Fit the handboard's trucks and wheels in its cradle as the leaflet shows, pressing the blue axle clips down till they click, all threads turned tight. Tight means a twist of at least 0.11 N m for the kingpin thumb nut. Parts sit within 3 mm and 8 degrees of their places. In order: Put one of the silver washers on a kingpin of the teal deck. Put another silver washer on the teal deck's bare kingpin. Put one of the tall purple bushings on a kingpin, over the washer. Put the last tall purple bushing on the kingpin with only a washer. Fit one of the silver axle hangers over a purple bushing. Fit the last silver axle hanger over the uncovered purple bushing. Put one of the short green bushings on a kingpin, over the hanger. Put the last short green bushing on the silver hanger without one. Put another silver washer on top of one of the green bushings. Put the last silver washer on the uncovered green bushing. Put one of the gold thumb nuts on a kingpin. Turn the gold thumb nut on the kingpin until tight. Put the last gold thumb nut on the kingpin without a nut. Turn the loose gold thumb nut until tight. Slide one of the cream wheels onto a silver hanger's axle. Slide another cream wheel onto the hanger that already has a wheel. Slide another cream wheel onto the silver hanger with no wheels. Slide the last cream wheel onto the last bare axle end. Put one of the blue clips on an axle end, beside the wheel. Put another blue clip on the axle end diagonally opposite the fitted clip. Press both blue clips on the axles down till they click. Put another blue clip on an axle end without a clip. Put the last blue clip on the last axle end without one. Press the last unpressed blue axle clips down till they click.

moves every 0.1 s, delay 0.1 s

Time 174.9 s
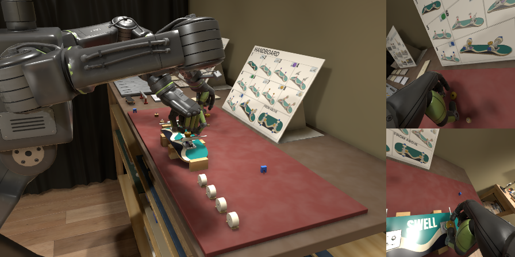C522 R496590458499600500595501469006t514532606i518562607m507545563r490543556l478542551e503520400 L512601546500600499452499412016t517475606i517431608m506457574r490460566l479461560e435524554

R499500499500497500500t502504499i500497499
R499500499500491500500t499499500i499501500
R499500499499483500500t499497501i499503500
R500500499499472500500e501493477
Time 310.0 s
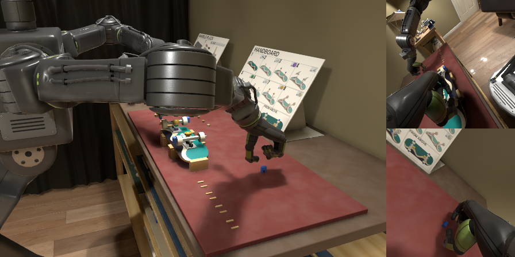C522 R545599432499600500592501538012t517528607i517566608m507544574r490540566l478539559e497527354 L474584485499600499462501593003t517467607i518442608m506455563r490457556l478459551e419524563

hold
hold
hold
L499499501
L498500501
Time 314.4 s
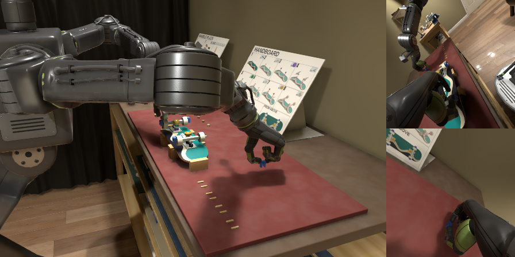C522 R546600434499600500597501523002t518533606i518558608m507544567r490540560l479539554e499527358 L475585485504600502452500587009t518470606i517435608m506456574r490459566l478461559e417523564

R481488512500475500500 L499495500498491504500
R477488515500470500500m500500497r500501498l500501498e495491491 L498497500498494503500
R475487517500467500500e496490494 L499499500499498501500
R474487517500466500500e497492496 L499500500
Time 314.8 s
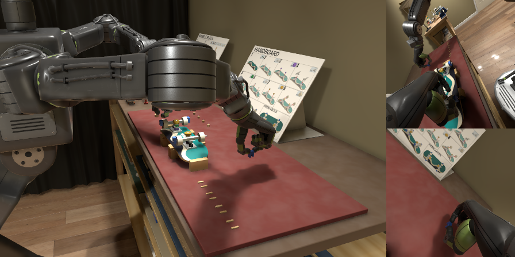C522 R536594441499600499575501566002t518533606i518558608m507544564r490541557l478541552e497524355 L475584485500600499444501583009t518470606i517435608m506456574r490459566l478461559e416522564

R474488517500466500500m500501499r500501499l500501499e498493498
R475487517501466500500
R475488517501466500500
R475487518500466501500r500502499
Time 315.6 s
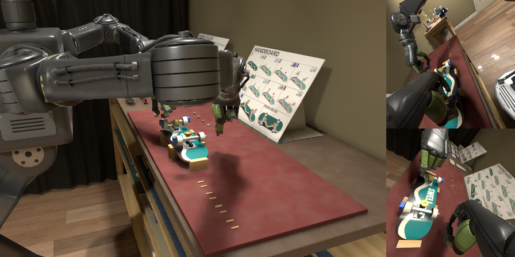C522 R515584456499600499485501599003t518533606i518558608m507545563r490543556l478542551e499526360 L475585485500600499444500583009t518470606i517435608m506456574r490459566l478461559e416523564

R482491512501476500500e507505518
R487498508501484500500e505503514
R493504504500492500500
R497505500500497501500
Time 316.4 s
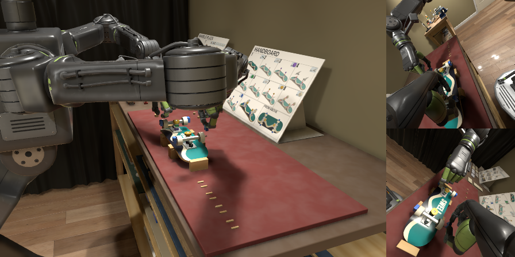C522 R510585459499600499465500594003t518533606i518558608m507545563r490543556l478542551e501528366 L475585485500600499444501583009t518470606i517435608m506456574r490459566l478461559e416523564

hold
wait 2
R499505500
R499511501
R498512500
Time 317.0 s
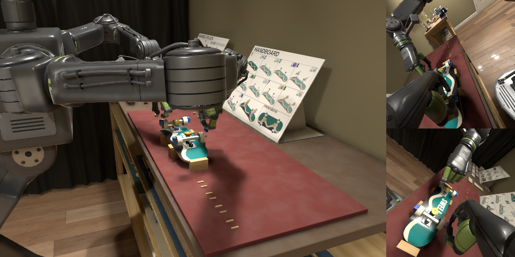C522 R510588459499600499465500594003t518533606i518558608m507545563r490543556l478542551e502529366 L475585485500600499444501583009t518470606i517435608m506456574r490459566l478461559e416523564

R497509499
hold
hold
R499499500
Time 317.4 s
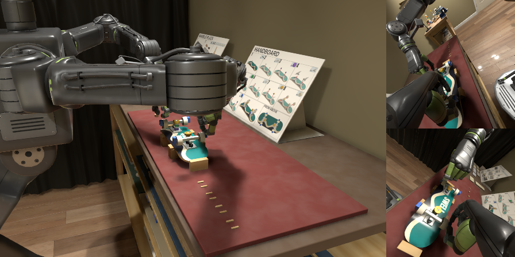C522 R510590459499600499465500594003t518533606i518558608m507545563r490543556l478542551e502530366 L475585485500600499444501583009t518470606i517435608m506456574r490459566l478461559e416523564

hold
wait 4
R499500499
R499502499t499504498i501495497
Rt500501499i501498499
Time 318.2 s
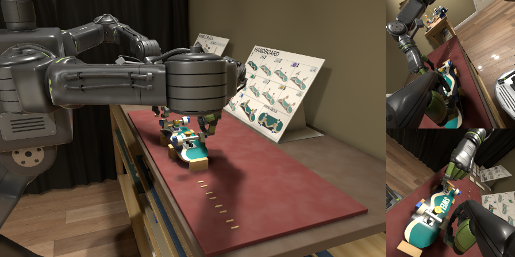C522 R509590459499600499465500594003t518533606i518558608m507545563r490543556l478542551e502531366 L475585485500600499444501583009t518470606i517435608m506456574r490459566l478461559e416523564

Rt500499500i500501500
Rt500496501i499503500
Rt500494501i499505500
Rt500494501i499506500m500499505r500498504l500499504
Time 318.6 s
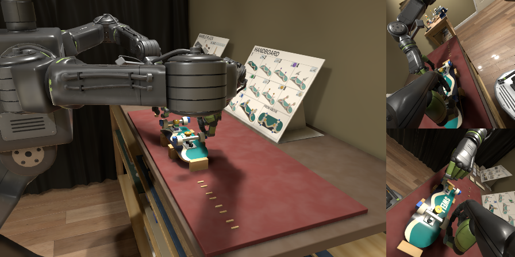C522 R509591459499600499465500594008t518530607i518561608m507545563r490543556l478542551e502531366 L475585485500600499444501583009t518470606i517435608m506456574r490459566l478461559e416523564

Rt500499500m500499506l500499503
Rm500500506r500498507l501498506
R499499500500501500500m499500506r500499504l501499503
R499498500500504500500m499499505r500500504l500500503
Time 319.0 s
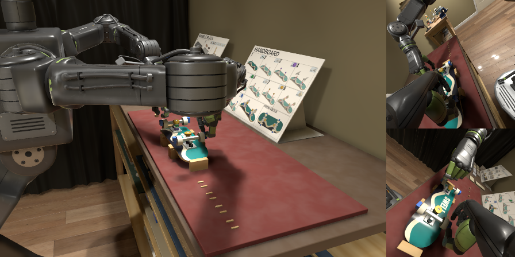C522 R509591459499600499466500594011t518529607i517566608m506544572r490541563l479540557e502531366 L475585485500600499444501583009t518470606i517435608m506456574r490459566l478461559e416523564

R499496500500507500500r500500502l500500502
R499495499500509500500m500500502r500500502l500499502 L499501500
R499495499500510500500r500500502l500500501 L499504500
R499495499500510499500l501500501e498489497 L499506500
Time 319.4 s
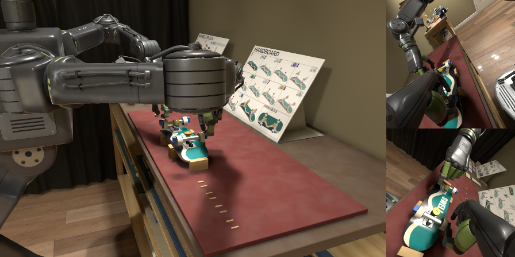C522 R510589459498600499478500597011t518529607i517566608m506543574r490541565l478539559e501529364 L475586486500600499444500583009t518470606i517435608m506456574r490459566l478461559e416523564

R499495500500508499500r500500501 L499505500
R499497500500505500500 L499503500
hold
R499499499
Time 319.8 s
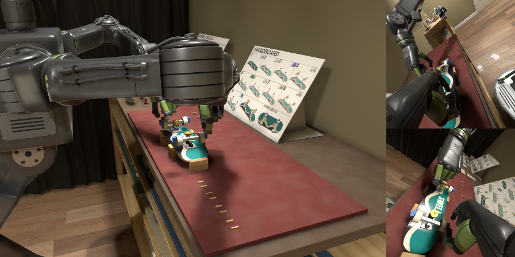C522 R509588459499600499486500599011t518529607i517566608m506544574r490541566l479539559e500526364 L475587486500600499444500583009t518470606i517435608m506456574r490459566l478461559e417524564

Rt500505499i501494499 Lt500495500i501506500
hold
Ri501495500 Li501506500
Ri500495500 Li501506500
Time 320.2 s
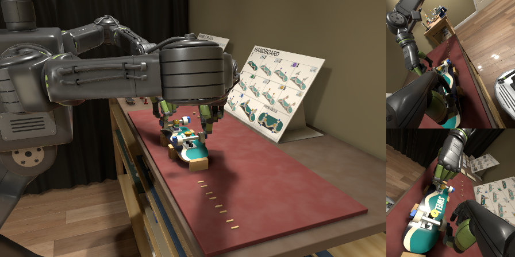C522 R509588459499600499486500599003t518533606i518560608m506544574r490541566l479539559e500526363 L475587486500600499444500583002t518466606i518441608m506456574r490459566l478461559e417524564

Ri500495500 Lt500499500i501506500
Rt499501500i500495500 Lt500499500i500506499
Rt500503500i501495500 Lt500497500i500505499
Rt500504501i501495500 Lt500497500
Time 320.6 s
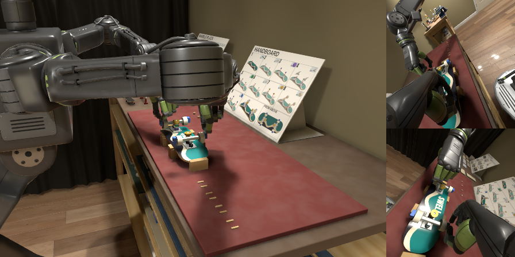C522 R509588459499600499486500599000t518535606i519555608m506544574r490541566l479539559e500526363 L475587486500600499444500583000t518464606i519448608m506456574r490459566l478461559e417524564

Rt500504500 Lt500496500
Rt500503500 Lt500496500
Rt500504500 Lt500495500
R499501500t500504500 L499501499t500499499
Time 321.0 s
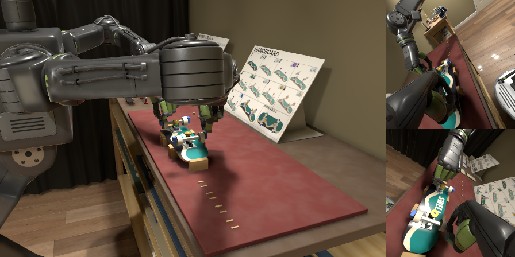C522 R509588459499600499486500599000t518539607i519552608m506544574r490541566l479539559e500526363 L475587486500600499444500583000t517460607i519448608m506456574r490459566l478461559e417524564

R499502500t500502499 L499502499t501498498i501503498m500500498r500500498l501499499
R499503499500501500500t500502498i500496498m500500499r500500499l500500499 L499503499m500500497r500500497l501499498
R499503499500502500500m500500497r500500497l500500498 L500503500m500500497r500500497l501500497
R499504499500503500500l500500497 L499501500500499500500t500498499m500500497r500500497l500500498
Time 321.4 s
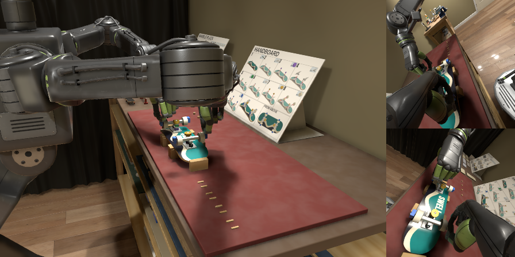C522 R509589459499600500487500599000t517540606i519551608m506544573r490541565l479539558e500526363 L475589486500600499444501583000t518460606i520449607m506456571r490459564l479461557e417525564

R499505499500504500500m500500497r500500497 L499500500t500497499i500503499l500500498
R499507499500505500500t501504498i501496498m500500497r499500497l500501498 Lt500494497i500505497m500500497r500500497l500499498
R499509498500505500500t501506497i501494497m500500497l500501498 Li501506497m500500497l501499498
R499511498499503500500m500500497r500500497l500501498 Lt501494497m500500497r500500497l501499498
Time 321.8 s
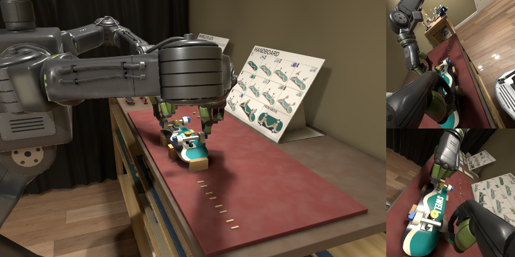C522 R510590460499600501494499600000t517540605i520550606m506544569r490541561l479540555e500526363 L475589486500600499443501582000t517460606i519450607m507456568r490460561l479460555e417525564

R499511498i501495498m500500497l500501498 Lm500500497r500499497l500499498
Rm500500497r500501497l500501498 Lm500500497l500500498
Rm500500497l500501498 Lr500499498l500500498
Rm500500497r500501498l500501498 Lm500499498r500499498l500499498
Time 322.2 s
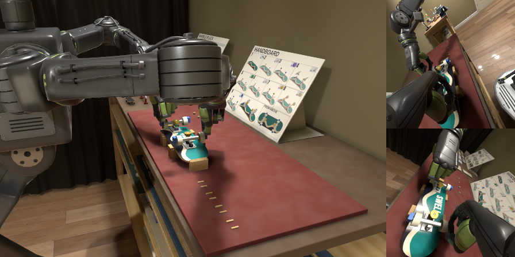C522 R510590460499600500495500600000t517539604i520550606m506544565r490541558l478541553e500526363 L475589486500600499443501582000t518460606i521450607m507456564r490459558l479459552e417525564

hold
R498510497m500501498r500501498 Lr500499499
hold
R498506497499498500500 L500502499500498500500
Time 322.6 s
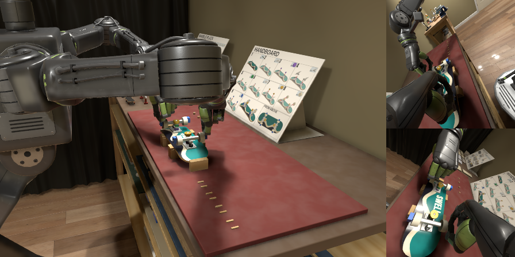C522 R510590460499600500494500600000t517540604i520550606m506545562r490542556l478542551e500526363 L475589486500600499443501582000t518460606i521450607m507455563r490458556l478458551e417525564

R498503497499496500500 L500505499500496500500r499499499
R499500498499495501500 L499507500500495500500
R499498498500495501500 L499509500501495500500e502499499
R499498499500496500500 L499510500
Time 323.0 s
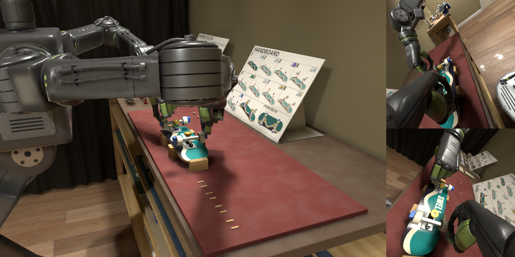C522 R509590459499600500488500599000t517540605i520550607m506545562r490542556l478542551e501527363 L475589485500600499438501579000t517460605i521450606m507455563r490457556l478458551e417524564

R499499499 L499510500
Rt501504498i500497498 L499510501
Rt501502499i500498499m500500501r500500501
Rm500500503r500500502l501499501
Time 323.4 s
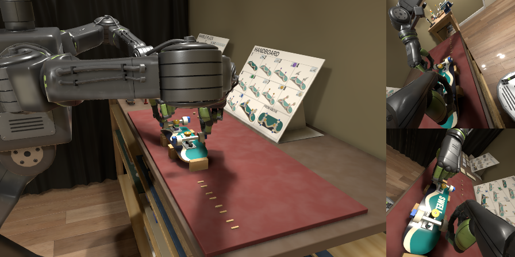C522 R509590459499600500487500599000t517540606i519550607m506545563r490542556l478542551e501527363 L475590485501600499438501578000t517461604i521451605m507455563r490457556l478458551e417524564

Rt501503499l501499502
Rt501504499i501497499l501499501
Rt501505498i501496498m500500499r500500499
R501500500i501495498l500501499
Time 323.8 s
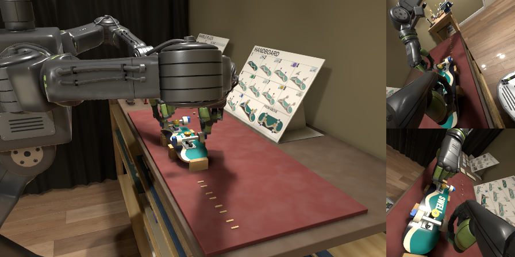C522 R509590459499600500487500599000t518540606i520551607m506545565r490542558l479541553e501527363 L475590485501600499438501578000t517461604i521451605m507455563r490457556l478458551e417524564

Rt501506497i501495497m500500498r499501498
Rl500501499
Rt500504498i499496498
Rt500502499i498498499m500500501r500500501l500499500
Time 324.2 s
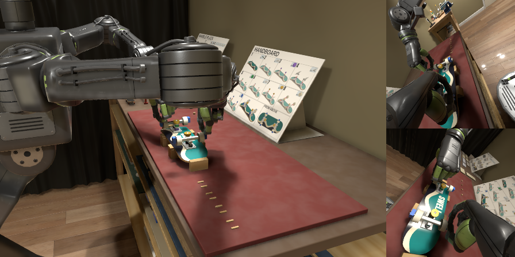C522 R509590459499600500487500599000t517540606i521550607m506545563r490543556l478542551e501527364 L475590485501600499438501578000t517461604i521451605m507455563r490457556l478458551e417524564

Rm500500502r500499502l501499501
Rt501503499l501499502
Rm500500502
hold
Rt501504498i501497498 L499508501500501501500
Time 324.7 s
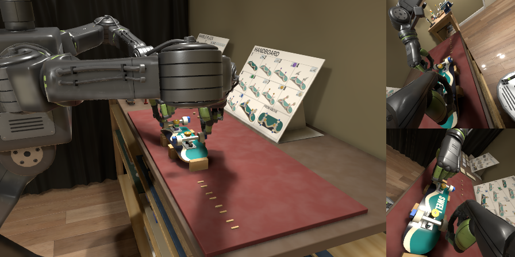C522 R509590459499600500487500599000t517540606i519550607m506545565r490542558l479541553e501527364 L475590485501600499438501578000t517461604i521451605m507455563r490457556l478458551e417524564

L499504501500502501500
Rm500500499l500500499 L499501501501504501500
R500500500r500500499 L499498500501505500500
R499499500t501504498i500496498 L499497500500505500500
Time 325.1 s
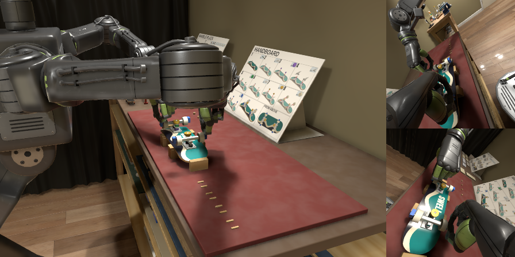C522 R510590459499600500487500599000t517540606i520550607m506545565r490542558l478541553e501527364 L475589486500600500441500581000t517460605i521450606m507455563r490457556l478458551e417524564

R499497500500499500500t501505498m500500499r500501498 L499495500500503500500
R499494499i501495498m500500498l500501499 L499494500500502500500
R499492499t501506497i501495497 L499493499
R499491499t500503498i500498498m500500499 L499491499t501497498i500503498r500500501l500500501
